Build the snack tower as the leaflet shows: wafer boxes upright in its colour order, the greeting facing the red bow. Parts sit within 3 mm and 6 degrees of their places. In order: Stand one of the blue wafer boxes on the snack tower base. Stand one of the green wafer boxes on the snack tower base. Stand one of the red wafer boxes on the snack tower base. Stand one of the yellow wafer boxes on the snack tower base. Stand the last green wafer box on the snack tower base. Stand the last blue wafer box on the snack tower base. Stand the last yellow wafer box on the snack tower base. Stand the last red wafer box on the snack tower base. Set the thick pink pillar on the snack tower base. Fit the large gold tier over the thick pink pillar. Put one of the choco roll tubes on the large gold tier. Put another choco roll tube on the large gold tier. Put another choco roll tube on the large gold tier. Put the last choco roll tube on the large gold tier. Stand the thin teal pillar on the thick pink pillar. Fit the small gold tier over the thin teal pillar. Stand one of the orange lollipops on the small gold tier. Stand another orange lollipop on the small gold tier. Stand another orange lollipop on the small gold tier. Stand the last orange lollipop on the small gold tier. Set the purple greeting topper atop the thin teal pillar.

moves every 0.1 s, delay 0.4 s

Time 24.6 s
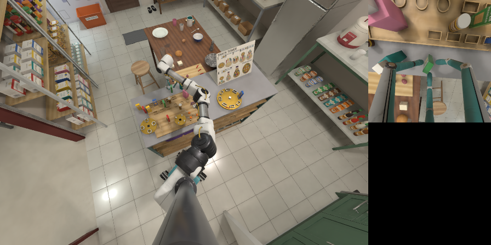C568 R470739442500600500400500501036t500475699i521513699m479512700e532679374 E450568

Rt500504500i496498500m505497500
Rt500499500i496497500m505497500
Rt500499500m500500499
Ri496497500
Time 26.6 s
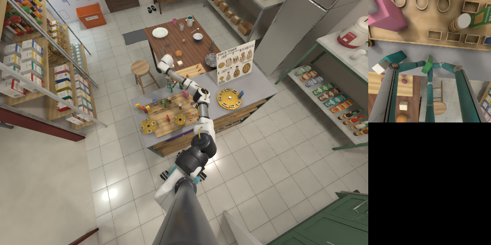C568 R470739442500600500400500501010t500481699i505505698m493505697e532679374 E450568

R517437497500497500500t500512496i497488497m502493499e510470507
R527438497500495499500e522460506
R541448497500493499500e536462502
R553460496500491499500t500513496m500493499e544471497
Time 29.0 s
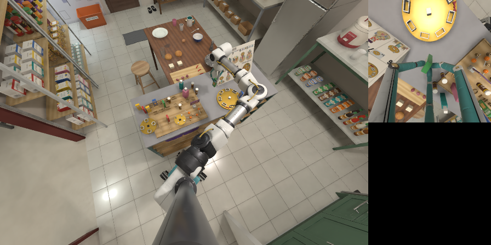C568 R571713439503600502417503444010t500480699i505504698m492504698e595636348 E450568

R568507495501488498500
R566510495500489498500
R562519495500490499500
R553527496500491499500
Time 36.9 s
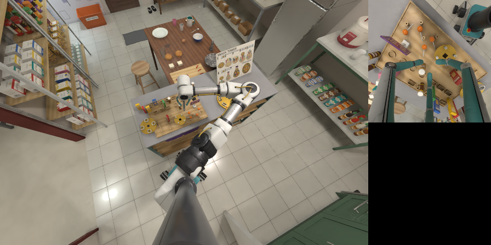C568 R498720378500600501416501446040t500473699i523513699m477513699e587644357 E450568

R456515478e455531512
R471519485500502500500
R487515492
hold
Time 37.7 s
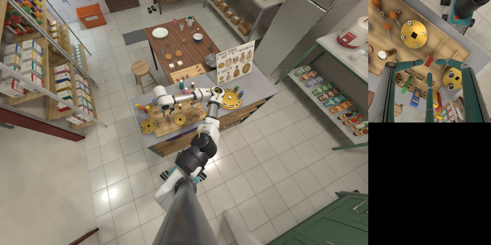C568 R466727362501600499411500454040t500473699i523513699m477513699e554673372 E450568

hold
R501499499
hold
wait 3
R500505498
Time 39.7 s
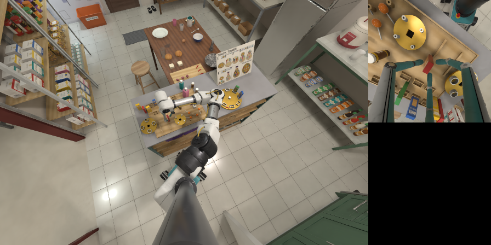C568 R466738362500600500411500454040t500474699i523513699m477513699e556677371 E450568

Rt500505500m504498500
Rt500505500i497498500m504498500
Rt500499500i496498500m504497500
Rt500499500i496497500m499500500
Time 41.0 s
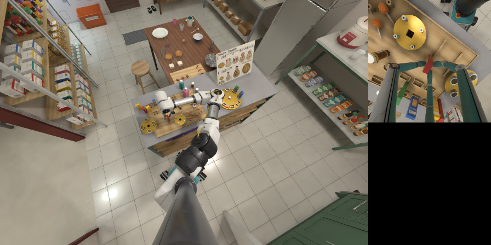C568 R466738362500600500411500454017t500482699i511508699m488508699e556677371 E450568

hold
Ri497489497m502492498
hold
R500492498
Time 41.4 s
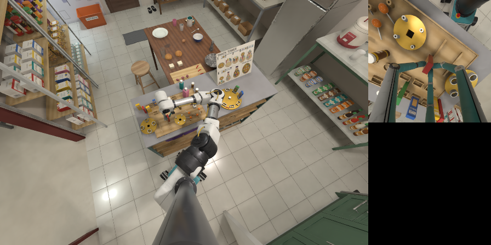C568 R466738362500600500411500454011t500483699i506507698m493507698e556677371 E450568

R500480498i498489497m501492498
R503463500500501500500
R508448503500502500500t500513496m500492499
R517441509500505500500
R528441515500507500500
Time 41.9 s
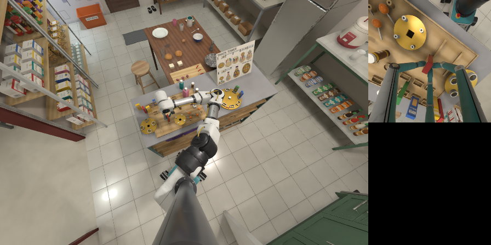C568 R466737362500600500411500454011t500482699i506506698m493506698e556677371 E450568

R539448521500510499500i499490498m499492499
R548457525500512499500
R554466528500514499500
R557473531500514499500
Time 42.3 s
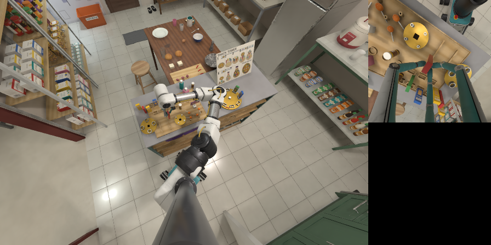C568 R469720364500600500409500458011t500482699i507505697m492505698e557671372 E450568

R559480532500515499500
R560485533500515499500
R560489533501516499500e548456459
R561492534501516499500e540461460
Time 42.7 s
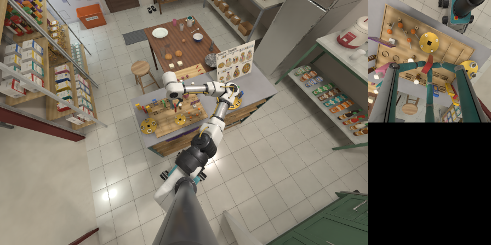C568 R485707374500600500404500471011t500482699i507505697m492505698e571658368 E450568

R561494534501516499500e535467461
R561497534501516499500e529472464
R561499533501516500500
R562499533501516499500
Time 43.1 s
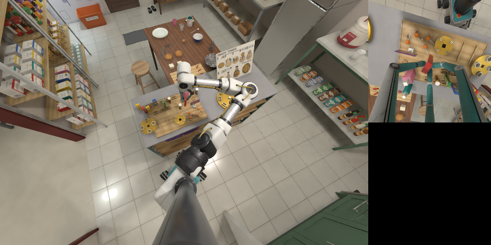C568 R505702385501600500401501488011t500482699i507505697m492505698e588643356 E450568

R562499534501515499500
R562500534501515499500
R561501534501516499500
R561502533501516499500
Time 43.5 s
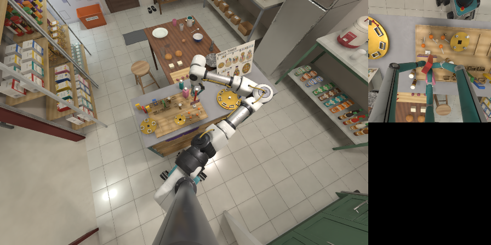C568 R522701396501600500400501505011t500482699i507505697m492505698e598632344 E450568

R561504533501516499500
R561507533501515499500
R561510533501515499500e499506504
R560513533501515499500
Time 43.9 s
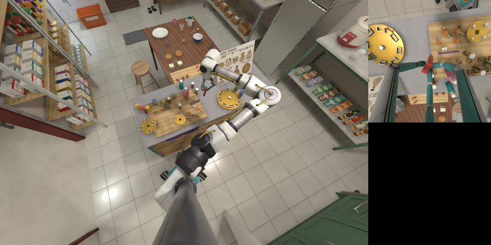C568 R546702409502600500403502525011t500482699i507505697m492505698e602627337 E450568

R558518532501515499500
R556525531501515499500
R550534527501513499500
R542543523502511498500
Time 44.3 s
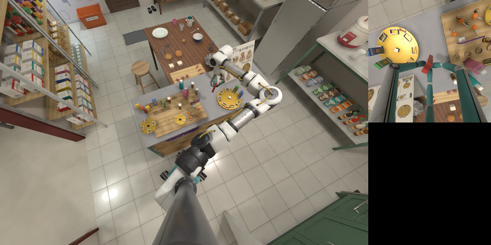C568 R566705421502600499409502542012t500482699i507505697m492505698e602626336 E450568

R530545516502508498500
R518541508
R508529503
R502515499
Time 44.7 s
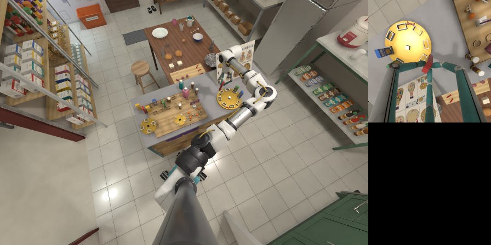C568 R585714432502600499417502556012t500482699i507505697m491505698e600630340 E450568

R500505498
hold
hold
hold
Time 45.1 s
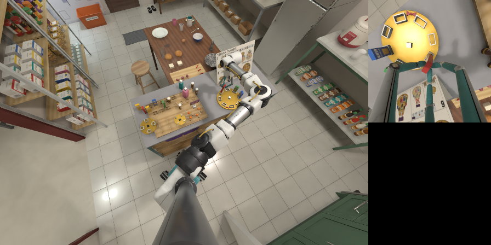C568 R591728435503600500421503561012t500482699i507505697m491505698e598633344 E450568

hold
hold
R499498499
R498498499
R498498499500500501500
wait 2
Rt500514495
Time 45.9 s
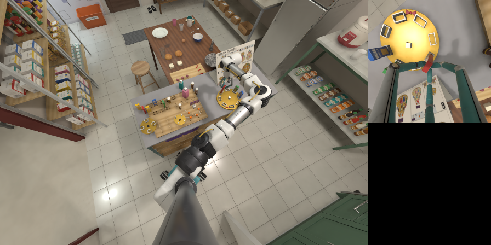C568 R591729435504600501421502561012t500482699i507505697m491505698e598634344 E450568

hold
hold
R500499498499502498500
R500500499498503496500
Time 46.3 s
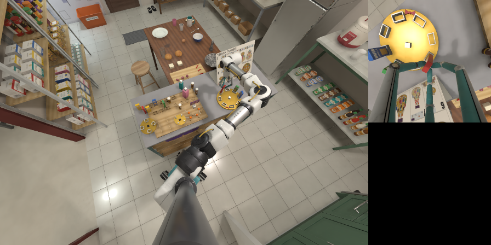C568 R590729435503600500421502561012t500482699i507505697m491505698e598634344 E450568

R499502499
R499503499
R500504499
R500505498
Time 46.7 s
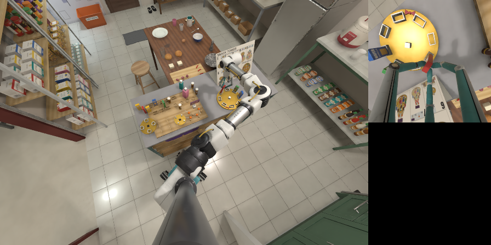C568 R590729435503600500421502561012t500482699i507505697m491505698e597634344 E450568

R500510498
R499513498
R499510498
hold
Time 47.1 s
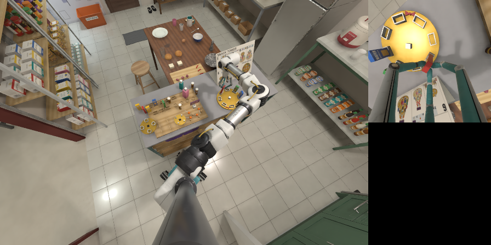C568 R591730435506600498422506563012t500482699i507505697m491505698e596635346 E450568

hold
hold
R500500499t500511497i499494499m501494499
Rt500504499i500498500m500498500
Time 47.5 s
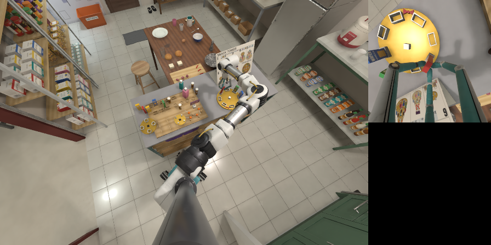C568 R591734435506600498422506563012t500482699i507505697m491505698e596636346 E450568

Rt500499500i501500500m499500500
Rt500499500i501500500m498500500
Rt500498500i502501500m498501500
Rt500498500i503501500m497501500
Rt500495500i508504501m493504501
Rt500495500i511505501m491505501
Rt500498500i509504501m492504501
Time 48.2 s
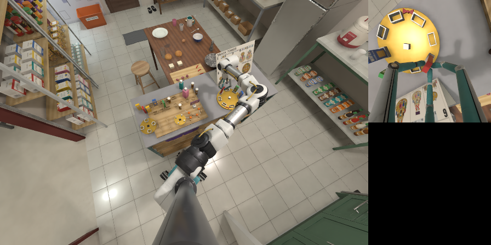C568 R591734436506600498422506563014t500480699i507506697m491506698e596636347 E450568

Rt500501500i506502501
hold
hold
Re498508504
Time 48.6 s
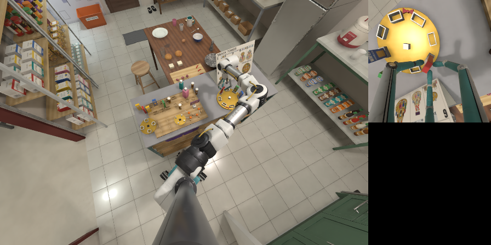C568 R591734436506600498422506563029t500474699i515510698m484510699e596636347 E450568

Re500514503
hold
Re501519503
hold
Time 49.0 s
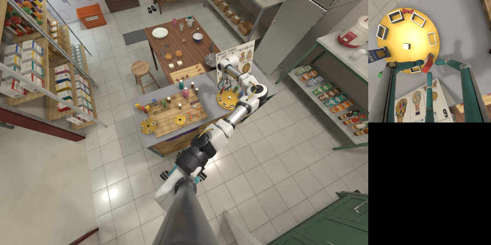C568 R591734436506600498422506563035t500475699i521512699m480512699e596636347 E450568

Re500518503
Re500519503
hold
Re499517504
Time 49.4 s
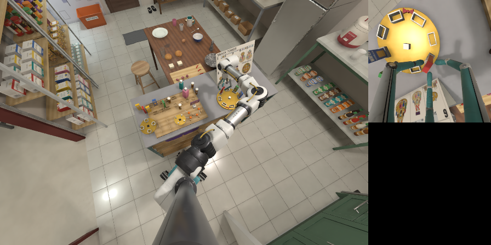C568 R591734436506600498422506563035t500475699i521512699m480512699e597639346 E450568

Re498515504
Re499518503
hold
hold
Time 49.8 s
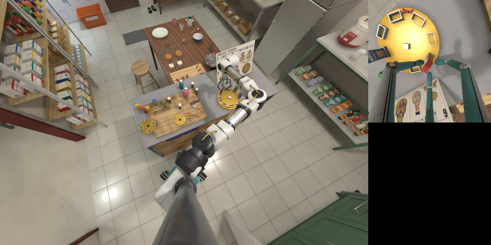C568 R591734436506600499422506563035t500475699i521512699m480512699e598644345 E450568

hold
hold
R499497498e497509505
R500487498e498509504
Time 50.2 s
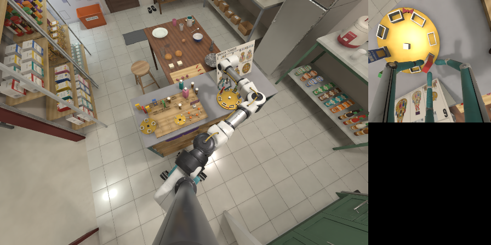C568 R591734436506600499422506563035t500475699i521512699m480512699e599649344 E450568

R500475498e497506504
R500458498e497501504
R499447498e496499505
R499439498e494499507
R499439498
